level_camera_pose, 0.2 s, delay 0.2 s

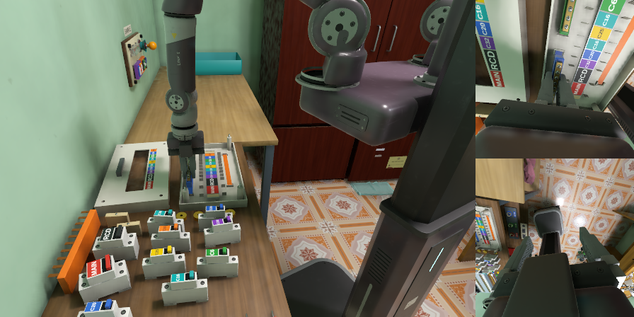R 337 132 1030, 0 100 0, 89 0 46, 94. L -131 451 661, 1 100 0, 99 -1 13, 13. Base. Camera 502, 1 52 86, 100 -2 0
R584533507500600500589500546094 L467613415501600500599499513013 B500500500

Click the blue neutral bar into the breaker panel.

R584533508 L467618416501600500599499512000
